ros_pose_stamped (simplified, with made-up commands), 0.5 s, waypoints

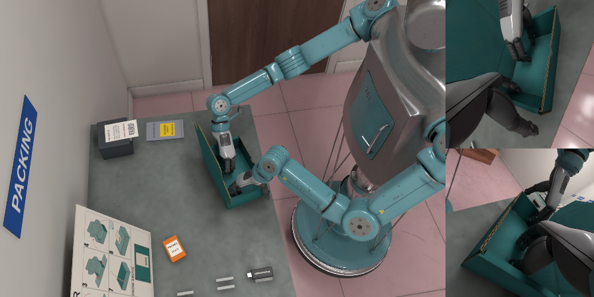R 548 -67 18, 11 4 -99, -11 99 3, 36, tips 15 27 123, 22 82 126, 4 75 125. L 481 83 42, -19 22 -96, -90 36 26, 85, tips 15 0 125, 21 -94 125, 8 -107 124. Base. Camera 647 650 1211, -7 -55 -84, -99 16 -2
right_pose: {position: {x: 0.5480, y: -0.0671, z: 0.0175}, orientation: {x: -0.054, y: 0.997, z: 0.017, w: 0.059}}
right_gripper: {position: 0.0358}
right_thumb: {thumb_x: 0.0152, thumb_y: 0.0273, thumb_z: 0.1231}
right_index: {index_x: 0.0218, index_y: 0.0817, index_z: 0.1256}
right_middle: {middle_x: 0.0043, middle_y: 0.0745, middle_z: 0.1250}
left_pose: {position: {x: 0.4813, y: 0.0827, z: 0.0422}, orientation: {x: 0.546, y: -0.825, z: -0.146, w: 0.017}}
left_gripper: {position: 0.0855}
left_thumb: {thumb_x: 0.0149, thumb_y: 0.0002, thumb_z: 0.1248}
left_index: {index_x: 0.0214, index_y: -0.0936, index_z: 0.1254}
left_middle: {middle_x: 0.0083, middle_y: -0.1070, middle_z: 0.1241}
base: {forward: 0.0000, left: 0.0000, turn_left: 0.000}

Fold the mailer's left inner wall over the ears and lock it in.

right_pose: {position: {x: 0.5474, y: -0.0819, z: 0.0005}, orientation: {x: -0.053, y: 0.997, z: 0.002, w: 0.055}}
right_gripper: {position: 0.0403}
right_thumb: {thumb_x: 0.0147, thumb_y: 0.0198, thumb_z: 0.1245}
right_index: {index_x: 0.0215, index_y: 0.0747, index_z: 0.1256}
right_middle: {middle_x: 0.0043, middle_y: 0.0747, middle_z: 0.1251}
left_pose: {position: {x: 0.4813, y: 0.0972, z: 0.0409}, orientation: {x: 0.570, y: -0.804, z: -0.167, w: 0.024}}
left_gripper: {position: 0.0681}
left_thumb: {thumb_x: 0.0147, thumb_y: 0.0001, thumb_z: 0.1248}
left_index: {index_x: 0.0214, index_y: -0.0938, index_z: 0.1254}
left_middle: {middle_x: 0.0020, middle_y: -0.0774, middle_z: 0.1242}
